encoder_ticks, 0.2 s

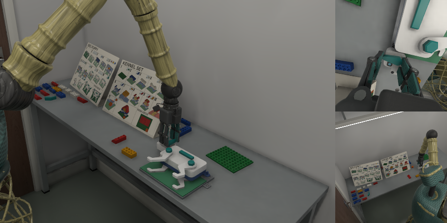R joints 154 33 -46 117 -3 -21 76, 408 -693 80, 0 0 -100, -79 61 0, 48. Torso joints 633. Base. Camera -781 -903 781, 89 17 -43, 20 -98 3
3795,2428,1525,3381,2010,1804,2917,48,633,0,0,2048

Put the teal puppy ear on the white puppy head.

3793,2426,1527,3381,2012,1804,2918,40,633,0,0,2048
